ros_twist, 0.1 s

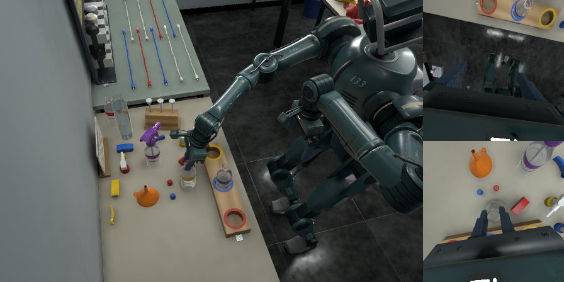R 649 41 141, 31 1 -95, 4 -100 1, 26. L 331 166 352, 0 0 -100, 0 -100 0, 110. Base. Camera 746 695 1087, -17 -61 -78, -98 21 4

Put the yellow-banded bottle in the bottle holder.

right_twist: {linear: {x: -0.007, y: -0.007, z: 0.105}, angular: {x: 0.00, y: 0.00, z: 0.00}}
right_gripper: {position: 0.021}
left_twist: {linear: {x: 0.000, y: 0.000, z: 0.000}, angular: {x: 0.00, y: 0.00, z: 0.00}}
left_gripper: {position: 0.110}
cmd_vel: {linear: {x: 0.000, y: 0.000}, angular: {z: 0.00}}
